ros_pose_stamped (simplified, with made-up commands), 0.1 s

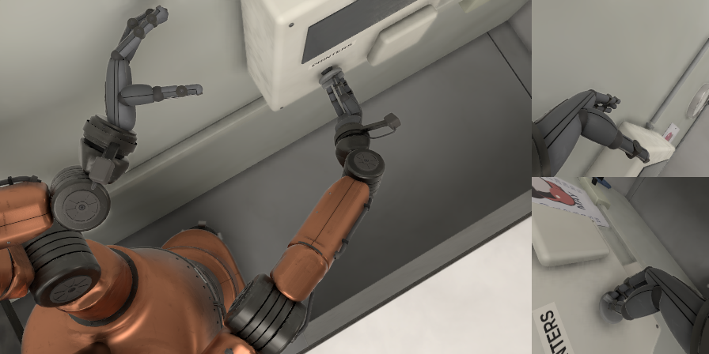R 624 280 1355, 5 100 6, 39 3 -92, 2, tips 10 29 104, 17 43 105, 3 44 105, -12 45 100. L 357 303 1727, 100 0 8, 1 -98 -20, 81, tips 13 10 103, 18 -89 104, 3 -89 105, -11 -90 102. Camera 356 49 2292, 6 13 -99, 90 -43 0
right_pose: {position: {x: 0.6237, y: 0.2801, z: 1.3554}, orientation: {x: -0.677, y: -0.120, z: -0.162, w: 0.708}}
right_gripper: {position: 0.0021}
right_thumb: {thumb_x: 0.0100, thumb_y: 0.0286, thumb_z: 0.1042}
right_index: {index_x: 0.0171, index_y: 0.0425, index_z: 0.1045}
right_middle: {middle_x: 0.0032, middle_y: 0.0441, middle_z: 0.1047}
right_ring: {ring_x: -0.0118, ring_y: 0.0445, ring_z: 0.0997}
left_pose: {position: {x: 0.3575, y: 0.3030, z: 1.7269}, orientation: {x: -0.676, y: 0.071, z: -0.730, w: 0.074}}
left_gripper: {position: 0.0806}
left_thumb: {thumb_x: 0.0126, thumb_y: 0.0103, thumb_z: 0.1033}
left_index: {index_x: 0.0178, index_y: -0.0890, index_z: 0.1043}
left_middle: {middle_x: 0.0034, middle_y: -0.0895, middle_z: 0.1053}
left_ring: {ring_x: -0.0106, ring_y: -0.0901, ring_z: 0.1021}

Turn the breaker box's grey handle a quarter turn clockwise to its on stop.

right_pose: {position: {x: 0.6232, y: 0.2815, z: 1.3517}, orientation: {x: -0.693, y: -0.044, z: -0.118, w: 0.710}}
right_gripper: {position: 0.0000}
right_thumb: {thumb_x: 0.0159, thumb_y: 0.0657, thumb_z: 0.0822}
right_index: {index_x: 0.0164, index_y: 0.0264, index_z: 0.0954}
right_middle: {middle_x: 0.0043, middle_y: 0.0374, middle_z: 0.1019}
right_ring: {ring_x: -0.0092, ring_y: 0.0343, ring_z: 0.0942}
left_pose: {position: {x: 0.3568, y: 0.3035, z: 1.7270}, orientation: {x: -0.676, y: 0.071, z: -0.730, w: 0.074}}
